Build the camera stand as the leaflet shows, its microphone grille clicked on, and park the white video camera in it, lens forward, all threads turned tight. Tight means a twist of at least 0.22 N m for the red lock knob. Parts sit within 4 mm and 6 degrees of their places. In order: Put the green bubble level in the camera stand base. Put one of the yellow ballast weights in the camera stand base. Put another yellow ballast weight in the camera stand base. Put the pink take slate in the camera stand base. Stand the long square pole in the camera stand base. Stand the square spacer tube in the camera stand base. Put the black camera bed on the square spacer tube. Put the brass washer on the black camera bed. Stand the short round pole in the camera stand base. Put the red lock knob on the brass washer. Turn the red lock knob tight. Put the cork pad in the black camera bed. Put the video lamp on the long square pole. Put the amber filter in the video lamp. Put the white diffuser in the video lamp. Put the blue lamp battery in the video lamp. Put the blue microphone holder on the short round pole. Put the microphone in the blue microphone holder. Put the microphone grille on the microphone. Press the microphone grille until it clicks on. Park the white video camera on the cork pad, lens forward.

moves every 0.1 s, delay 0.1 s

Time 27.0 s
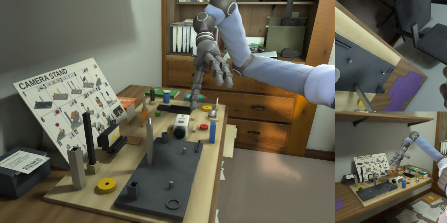C523 R526556428498572430536436432152t500408677i515590678m485590678e591558549

R494500521503500502500e522482506
R494500522503500502500e522481506
R494501522504500502500e522477506
R493501522505500502500e519476505
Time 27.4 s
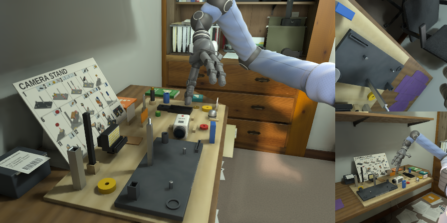C523 R523556438496575434538440430152t500408677i515590678m485590678e599550551

R493501523505500502500e519474503
R492501523505500502500e519472502
R492502523506500502500e516470500
R492502522507500501500e512470499
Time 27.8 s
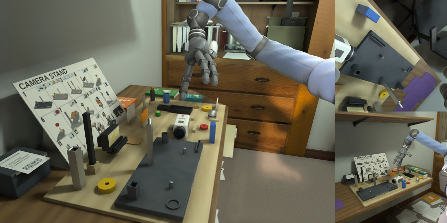C523 R519558448494579439540446426152t500408677i515590678m485590678e607539553

R492502522507500501500e512469498
R490502523507500501500e510467496
R490503523508500501500e508465494
R490503523509500501500e506466493
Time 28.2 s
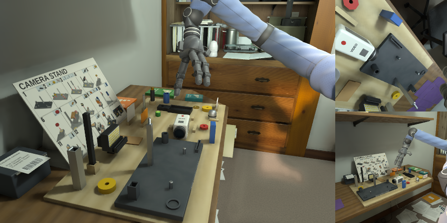C523 R515559459494585448541454421152t500408677i515590678m485590678e611525552

R490503523509500500500e503465491
R489503523510499500500e501465490
R488505523511499500500e497463487
R487505523511500500500e494465486
